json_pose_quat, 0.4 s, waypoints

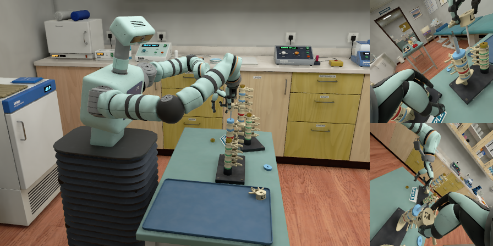R 548 -25 296, 0 -1 -100, 12 99 -1, 23, tips 13 15 104, 13 63 105, 5 38 53. L 485 152 205, 0 -26 -97, -100 0 0, 27, tips 12 -12 104, 13 -67 105, 6 -36 62. Base. Camera 666 -1331 724, -21 91 -36, 97 22 -1
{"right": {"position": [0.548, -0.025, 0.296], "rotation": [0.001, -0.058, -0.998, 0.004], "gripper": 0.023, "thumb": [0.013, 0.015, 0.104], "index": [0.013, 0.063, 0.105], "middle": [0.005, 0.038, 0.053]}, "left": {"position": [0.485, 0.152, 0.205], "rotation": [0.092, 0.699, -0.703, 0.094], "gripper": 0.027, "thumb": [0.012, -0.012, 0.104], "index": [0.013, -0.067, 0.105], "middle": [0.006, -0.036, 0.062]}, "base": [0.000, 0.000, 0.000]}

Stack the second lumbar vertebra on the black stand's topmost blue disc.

{"right": {"position": [0.544, 0.026, 0.312], "rotation": [-0.002, -0.107, -0.994, 0.002], "gripper": 0.007, "thumb": [0.014, 0.033, 0.101], "index": [0.015, 0.044, 0.101]}, "left": {"position": [0.485, 0.153, 0.205], "thumb": [0.013, -0.012, 0.104], "middle": [0.006, -0.036, 0.061]}}
